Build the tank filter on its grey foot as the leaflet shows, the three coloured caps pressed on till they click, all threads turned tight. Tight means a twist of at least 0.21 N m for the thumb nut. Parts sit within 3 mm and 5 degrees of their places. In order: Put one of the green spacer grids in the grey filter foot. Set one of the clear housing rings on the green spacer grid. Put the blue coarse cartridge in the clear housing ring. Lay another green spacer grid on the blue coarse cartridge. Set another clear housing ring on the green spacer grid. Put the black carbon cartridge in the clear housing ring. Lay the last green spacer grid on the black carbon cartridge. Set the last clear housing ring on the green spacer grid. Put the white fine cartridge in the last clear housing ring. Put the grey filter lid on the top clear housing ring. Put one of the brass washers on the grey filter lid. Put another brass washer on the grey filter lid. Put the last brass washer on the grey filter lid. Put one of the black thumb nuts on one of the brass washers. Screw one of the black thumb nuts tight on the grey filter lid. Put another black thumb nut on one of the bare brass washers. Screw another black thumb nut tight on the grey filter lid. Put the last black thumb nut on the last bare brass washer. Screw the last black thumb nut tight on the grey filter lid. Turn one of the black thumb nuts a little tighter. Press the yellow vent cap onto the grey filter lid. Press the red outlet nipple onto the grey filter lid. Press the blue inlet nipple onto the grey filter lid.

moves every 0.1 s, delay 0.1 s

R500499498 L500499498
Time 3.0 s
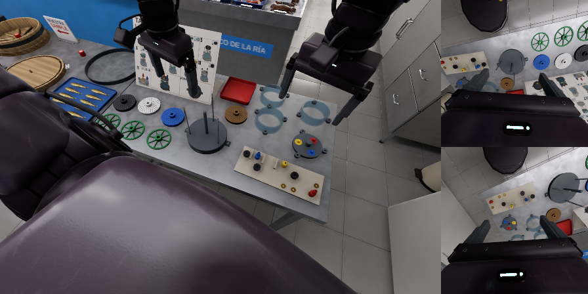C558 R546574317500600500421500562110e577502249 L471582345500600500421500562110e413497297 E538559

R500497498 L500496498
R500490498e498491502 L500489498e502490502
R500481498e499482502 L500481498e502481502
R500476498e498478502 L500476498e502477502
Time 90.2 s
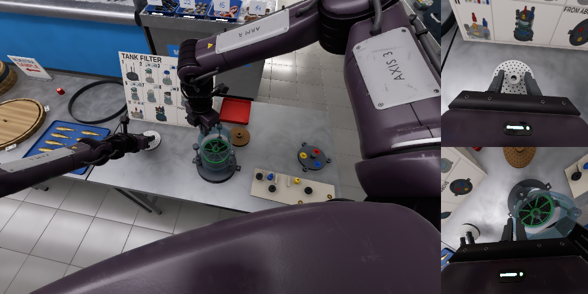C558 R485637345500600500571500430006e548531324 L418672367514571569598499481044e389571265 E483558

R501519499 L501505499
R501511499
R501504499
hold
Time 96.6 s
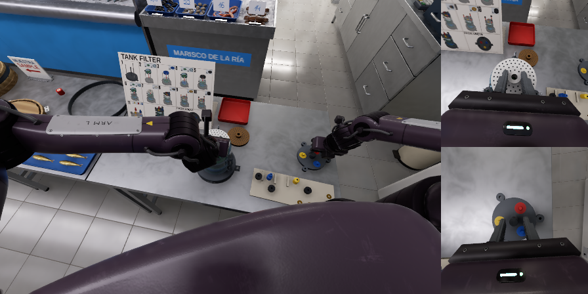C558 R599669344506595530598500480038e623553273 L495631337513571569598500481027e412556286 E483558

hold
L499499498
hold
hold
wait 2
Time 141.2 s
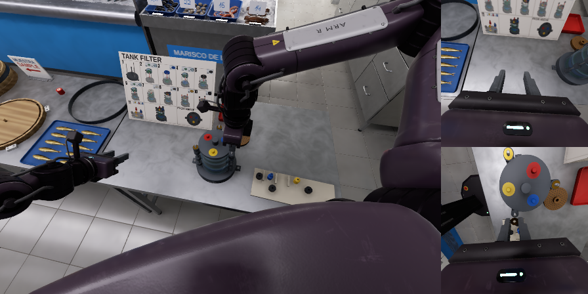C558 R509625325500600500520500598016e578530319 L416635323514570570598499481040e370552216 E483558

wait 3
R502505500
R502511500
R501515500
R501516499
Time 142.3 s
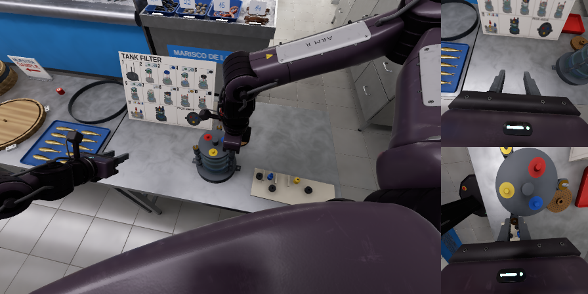C558 R510634325500600500520500598016e577534321 L416635323514570570598499481040e370552216 E483558

hold
R501501499
hold
hold
hold
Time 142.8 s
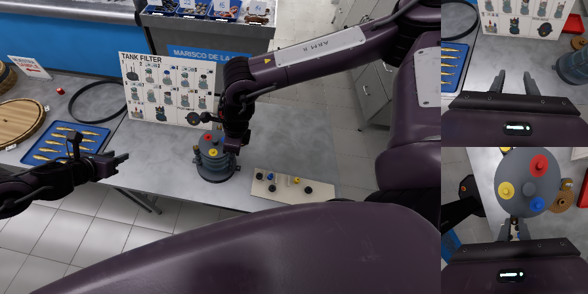C558 R510636325500600500520500598016e577536321 L416635323514570570598499481040e370552216 E483558

R501499499500499500510
R501499500500499500509
hold
R501500499
hold
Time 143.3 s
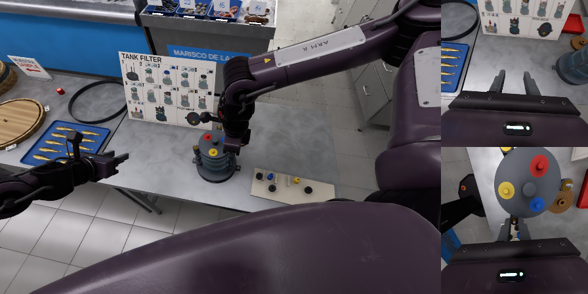C558 R510636325500600500519500598016e576536321 L416635323514570570598499481040e370552216 E483558

hold
hold
hold
R501494499
R503489499500500500512
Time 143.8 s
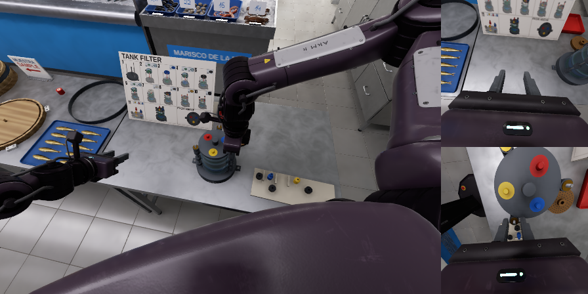C558 R510636325500600500519500598025e576536321 L416635323514570570598499481040e370552216 E483558

R511491497
R521499495
R532515494
R538528493500501500500e526513490
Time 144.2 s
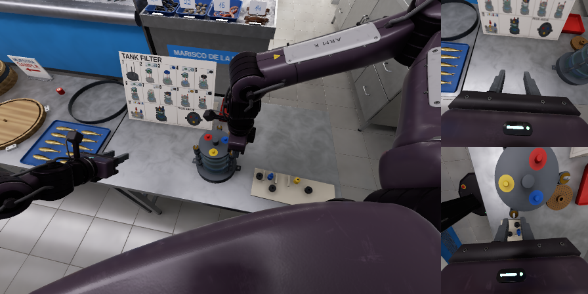C558 R514633325500600500519500598026e582535319 L416635323514570570598499481040e370552216 E483558

R539535493e529521488
R537538493e530528486
R532542494e526534486
R525544495
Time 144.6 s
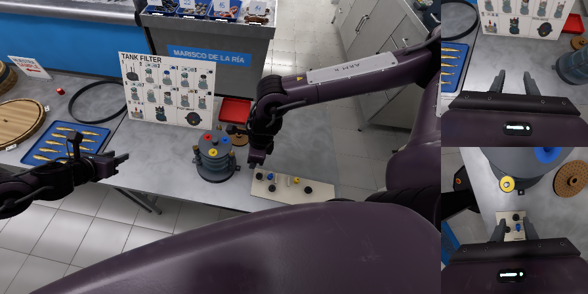C558 R530648322500600500520500598037e594544313 L416635323514570570598499481040e369552216 E483558

R517543496
R510538498
R504527499e498516501
R501516499e501514499
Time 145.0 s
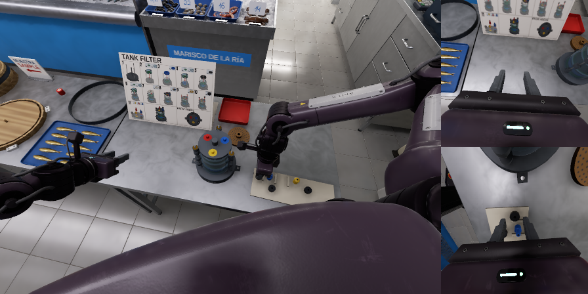C558 R538667321500600500520500598037e597555311 L416635323514571570598500481040e369552217 E483558

R500507499
hold
hold
R501499499
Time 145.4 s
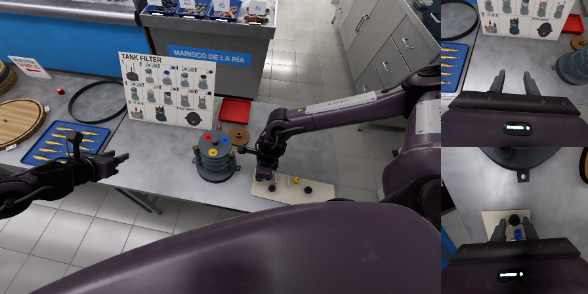C558 R538672321500600500520500598037e597558311 L416635323514570570598499481040e369552216 E483558

R501500499
R500505499
R500510499
R501512499500499500500
R501510499
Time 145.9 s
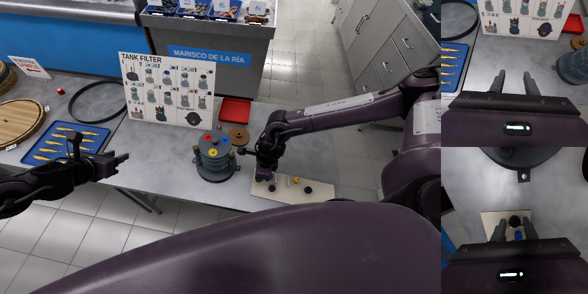C558 R538674321500600500520500598037e597559311 L416635323514570570598499481040e369552216 E483558

hold
R500501499
R500499499500500500480
R500499499
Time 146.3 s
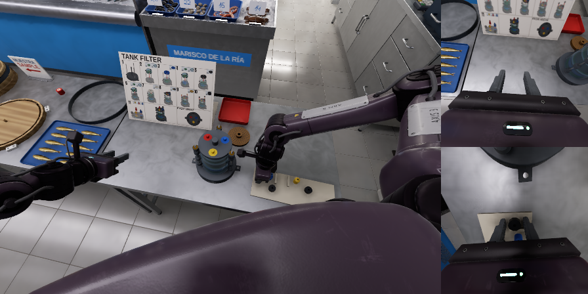C558 R538677320500600500519500598037e596561312 L416635323514570570598499481040e369552216 E483558

hold
hold
hold
hold
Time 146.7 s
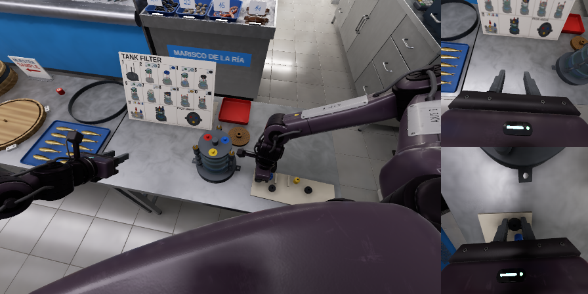C558 R538677320501600500519500598027e596561312 L416635323514570570598499481040e370552216 E483558

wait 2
R501494499
R501487499
R500477499
R499467499
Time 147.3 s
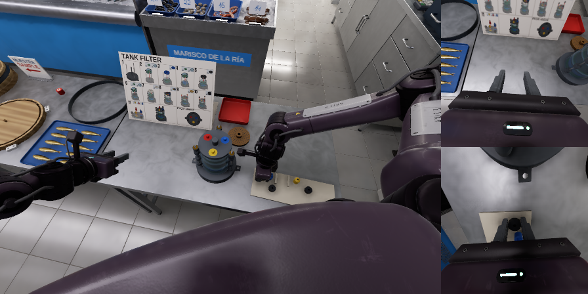C558 R538674320500600500519500598027e597559311 L416635323514570570598499481040e370552216 E483558

R496457500
R492453501500499500500
R487455501500491500500e496481504
R484460501500481500500e491480507
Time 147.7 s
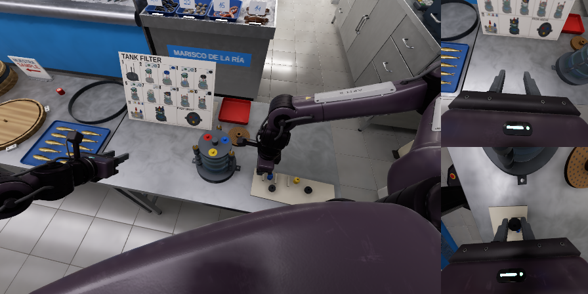C558 R536657321500600500518500598027e600553309 L416635323514570570598499481040e369552216 E483558

R481465502500472500500
R480468502500466499500
R477469503500464500500
R474471503500464500500e476476513
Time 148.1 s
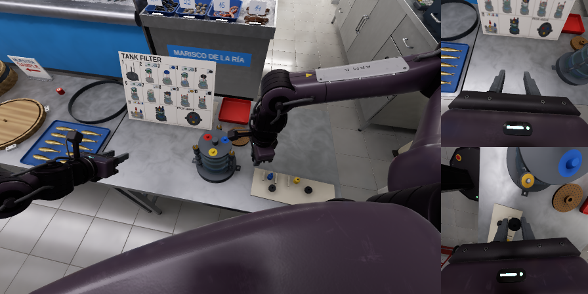C558 R528640322500600500479500598027e596545312 L416635323514570570598499481040e370552216 E483558

R472472503500464500500e469470513
R473473503500465500500e469466509
R476476502499469500500e474473506
R479479502500474500500e479481504
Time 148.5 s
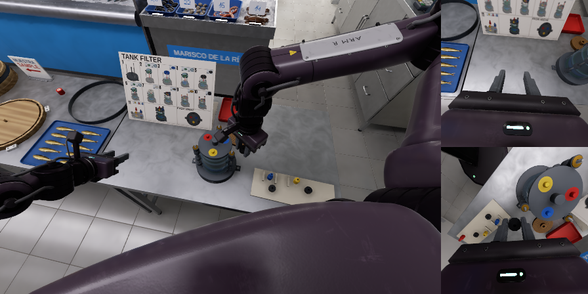C558 R516628324500600500431500572027e585533317 L416635323514571570598499481040e370552216 E483558

R486485501500481500500
R492490500500488500500
R498495500500495501500
hold
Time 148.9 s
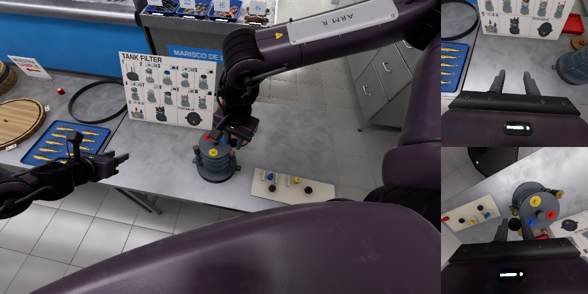C558 R509621324501600500412501548027e578527318 L416635323514570570598499481040e370552216 E483558

hold
R501500499
hold
hold
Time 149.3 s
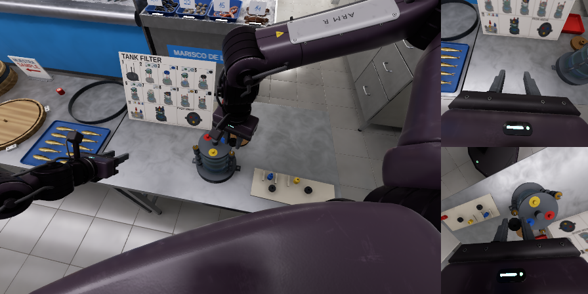C558 R509621325500600500412500547027e578527318 L416635323514570570598499481040e370552216 E483558

hold
hold
R501504499
R501509499
R501516499
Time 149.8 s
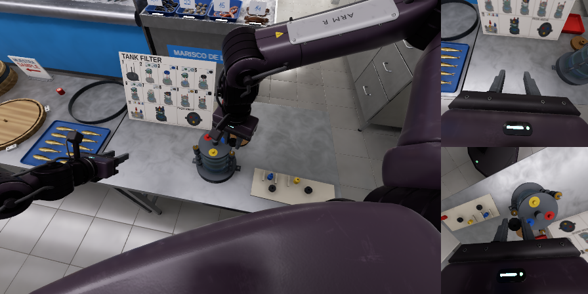C558 R509622325500600500412500547027e578527318 L416635323514570570598499481040e370552216 E483558

R502522499
R502520499
R501515499
R501510499
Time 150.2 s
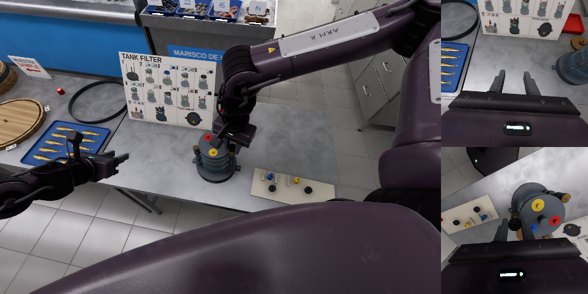C558 R509630324500600500412500547027e577531320 L416635323514570570598499481040e370552216 E483558

R501507499
R501505499
R501504499
R501502499
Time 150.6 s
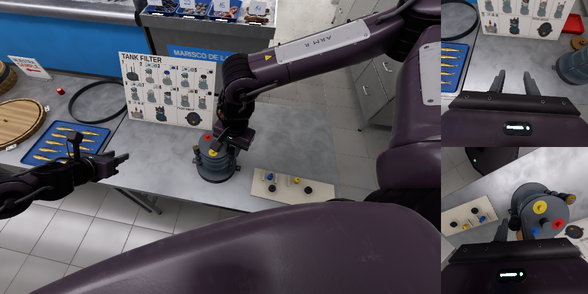C558 R509634325500600500412500547027e576533321 L416635323514570570598499481040e370552216 E483558

R501501499
hold
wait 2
R500501499500525500500
R500501500500549500500
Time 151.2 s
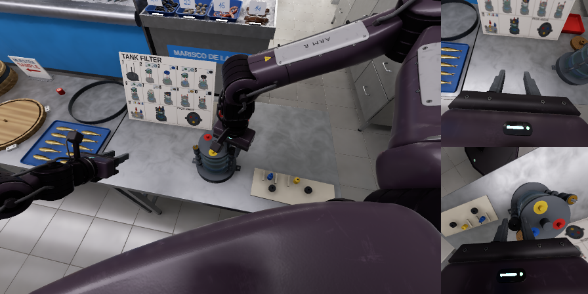C558 R509634325500600500412500547027e576533321 L416635323514570570598499481040e370552216 E483558

R500501500500558500500e499508502
R500501501500559500500
R500501501500560500500
R500501501500560500500e500505501
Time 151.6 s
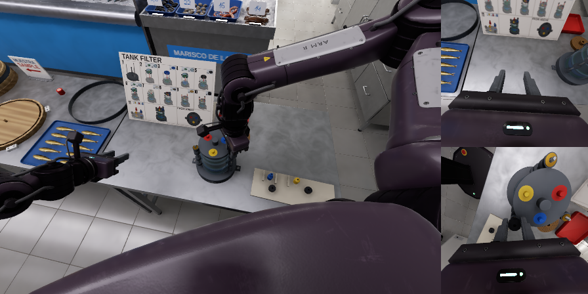C558 R509634325500600500473500596027e576537321 L416635323514570570598499481040e370552216 E483558

R501501501500559500500e498497500
R501501501500559500500
R501501501500559500500
R502501500500560501500e499499500
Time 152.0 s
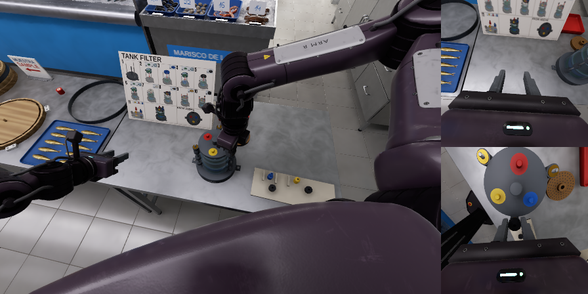C558 R509634326500600500558500581027e577537322 L416634323514570570598499481040e370552216 E483558

R502501500500560501500
R502501500500559500500e502502500
R502501500500559500500e499499500
R502501499500559500500e500497500
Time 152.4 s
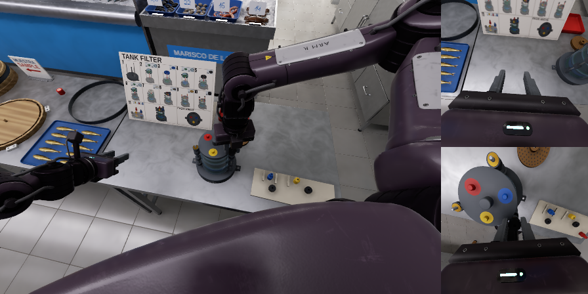C558 R509634326500600500600500505027e578538321 L416635323514571570598499481040e370552216 E483558

R502501499500559500500
R502501499500559500500e500501500
R502501498500559500500e499498500
R501501498500559500500
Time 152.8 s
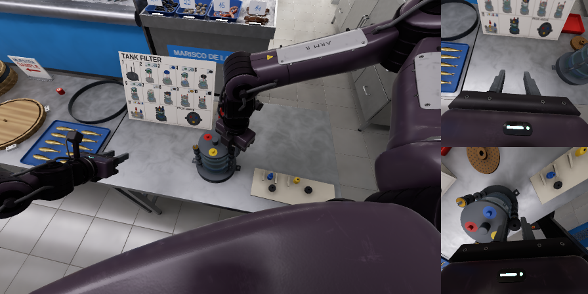C558 R510634326500600500567500426027e578538321 L416635323514570570598499481040e370552216 E483558

R501501498500559500500e501506501
R501501498500559500500e497496500
R500501498500560500500
R500501498500559500500e500506501
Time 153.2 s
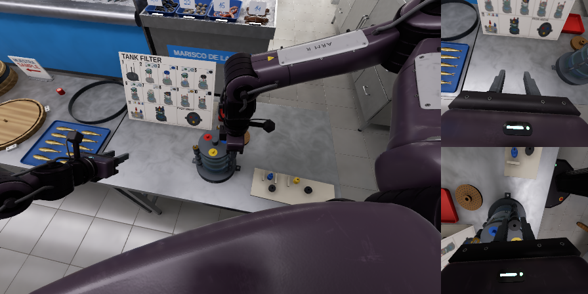C558 R510634325500600500484500401027e578538321 L416635323514570570598499481040e369552216 E483558

R500501498500559500500
R500501498500556500510
R500501499500539500506
R500501499500520500500e498501501
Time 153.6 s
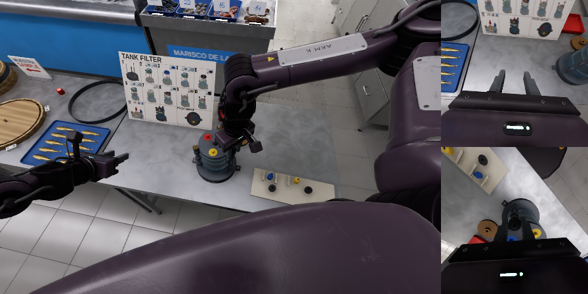C558 R510634325500600500414500449027e579541321 L416635323514570570598499481040e370552216 E483558

R501501499500509500500
hold
R501499499
hold
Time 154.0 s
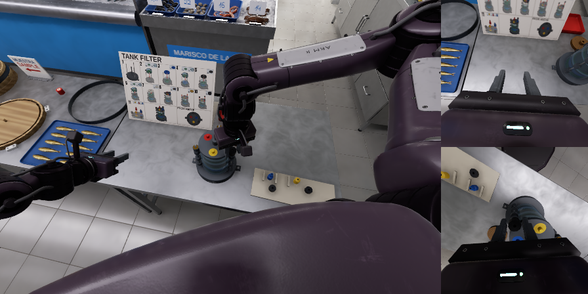C558 R510635325500600500406500467033e579541321 L416635323514570570598499481040e370552216 E483558

hold
hold
R501499499500475500500e494486500
R501499500500450500500
R501499500500442500500e494487500
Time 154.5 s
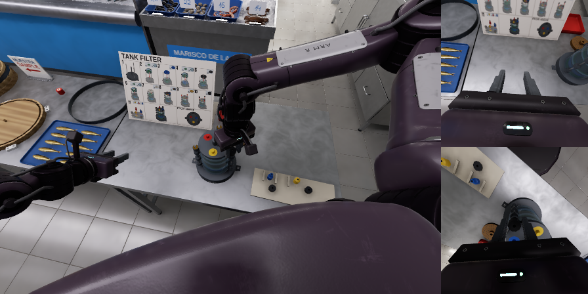C558 R510635325500600500418500443033e578539321 L416635323514570570598499481040e370552216 E483558

R501500499500441500500
R501500499500441500500
R501500499500441500500
R501499500500441501500
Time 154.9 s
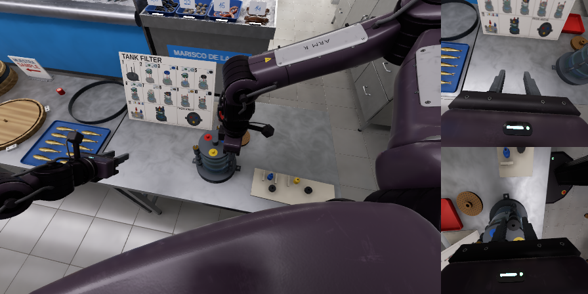C558 R510635325500600500492500400033e576535321 L416635323514570570598499481040e370552216 E483558

R501499500500441500500
R501499499500441500500e493489499
R500499499500441500500
R501499499500441500500
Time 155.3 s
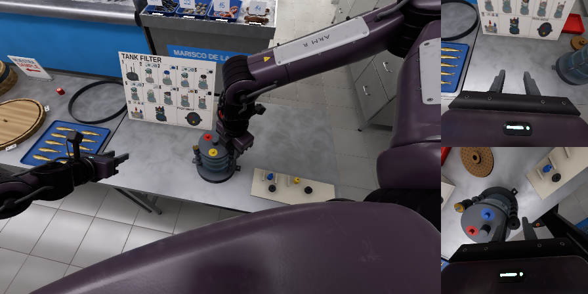C558 R509635325500600500574499432033e575531320 L416635323514570570598499481040e370552216 E483558

R501500499500441501500e494490499
R501500500500441501500
R501499500500442500500
R501499499500442500500e498500500
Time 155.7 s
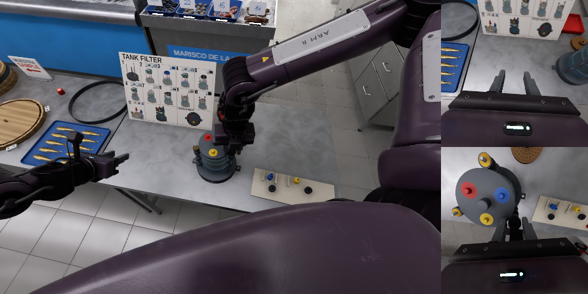C558 R509635325500600500599500515033e573527320 L416635323514570570598499481040e370552216 E483558

R501499499500441501500e502503500
R502500499500441501500
R502499500500441500500e500502501
R501499500500441500500
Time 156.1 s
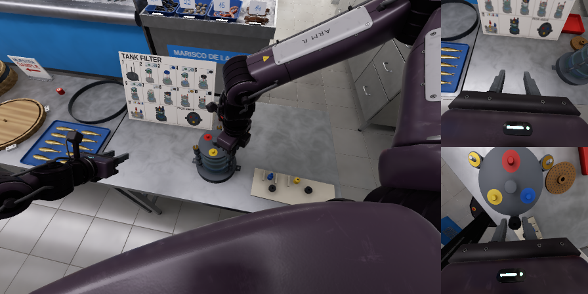C558 R509635325500600500550500587033e572525319 L416635323514570570598499481040e370552216 E483558

R501500500500441500500e499502501
R501500499500441500500
R501500499500445500485
R501499499500461501500
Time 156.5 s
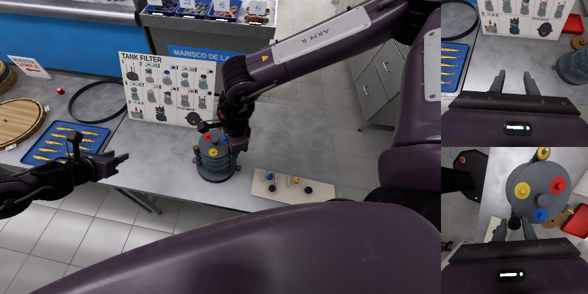C558 R509634325501600500464500593033e572526320 L416635323514570570598499481040e370552216 E483558

R501499499500484501500
R501499500500517500500
R501499500500545500500
R501499500500557500500
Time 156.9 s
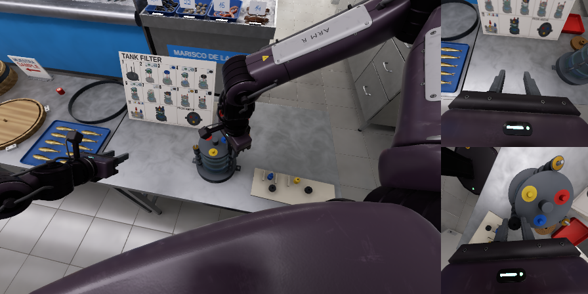C558 R509634325500600500461500592026e572525320 L416635323514570570598499481040e370552216 E483558

R501499500500559500500
R501499499500559500500
R501499499500559500500e502510502
R501499499500559500500
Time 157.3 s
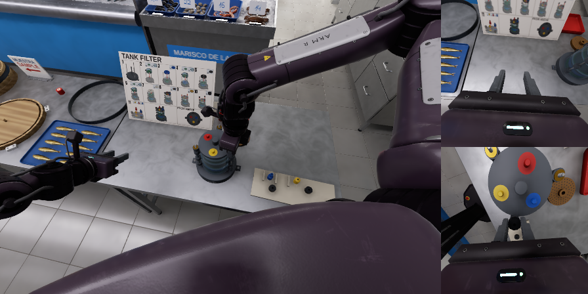C558 R509634325500600500548500588026e575531320 L416635323514570570598499481040e370552216 E483558

R501499499500559500500
R501499499500559500500e501508501
R501499499500559500500
R501499499500559500500
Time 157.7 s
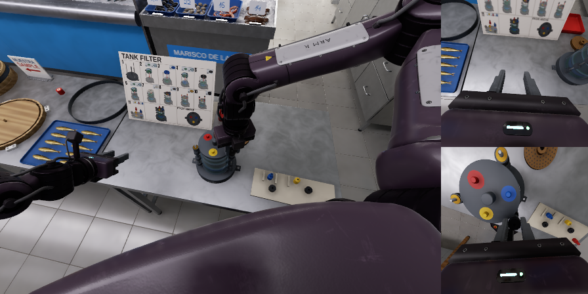C558 R509634325500600500596500528026e577535321 L416635323514571570598499481040e370552216 E483558

R501499499500559500500
R501499499500559500500e499506501
R500499499500558500500e496497501
R500499499500558500500e496497501
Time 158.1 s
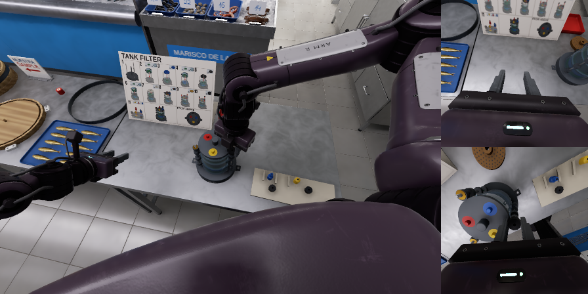C558 R509634325500600500575500434026e578538321 L416634323514570570598499481040e370552216 E483558

R500499499500559500500
R500499499500559500500e497501501
R500499499500559500500e497495500
R500499499500559500500
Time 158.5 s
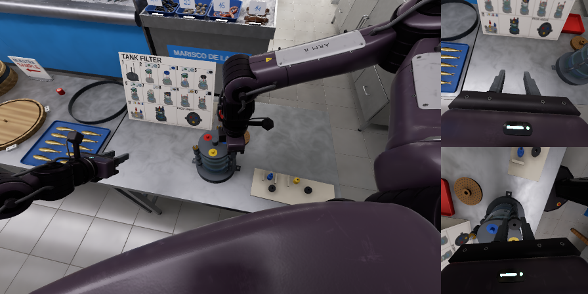C558 R509635325500600500495500400026e577539321 L416635323514571570598499481040e369552216 E483558

R500499499500559500500e499501501
R500499500500559500500e498497501
R500499500500555500510
R500499500500539500507
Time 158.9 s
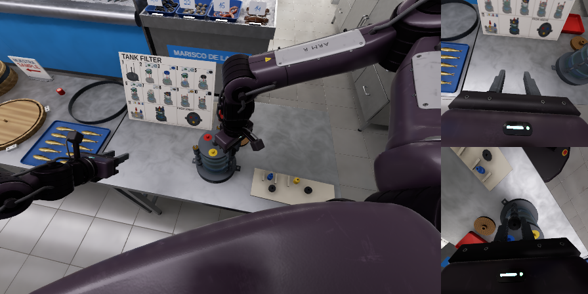C558 R509635325500600500419500441026e577538321 L416635323514570570598499481040e369552216 E483558

R500499500500521500500e500502501
hold
R501500499500502500500
hold
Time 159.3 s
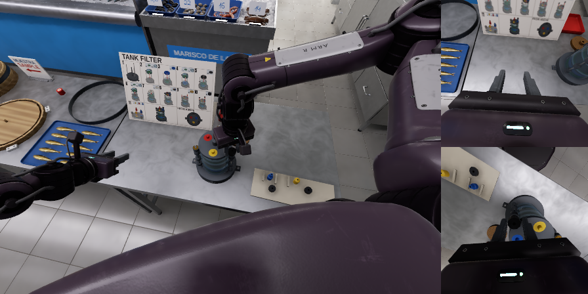C558 R509635325500600500406500466033e578540321 L416635323514571570598499481040e370552216 E483558

hold
hold
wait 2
R501499499500475500500
R501499499500450500500e496491500
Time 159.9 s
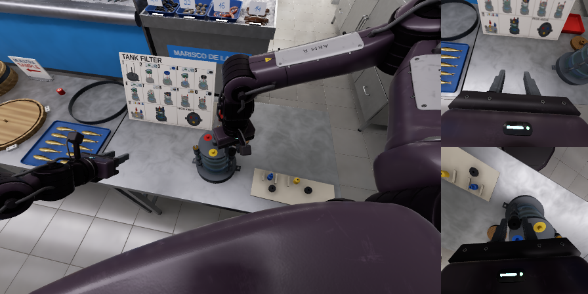C558 R509635325500600500406500467033e578540321 L416635323514570570598499481040e370552216 E483558

R501500499500441500500
R501500499500441500500
R501500499500441501500e496490499
R501499499500441501500
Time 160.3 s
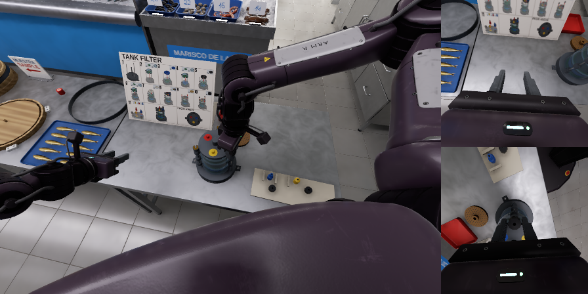C558 R509635325500600500460500408033e577536321 L416635323514570570598499481040e370552216 E483558

R501499499500441500500
R501499499500442500500e494489499
R501500499500442500500
R501499499500441500500
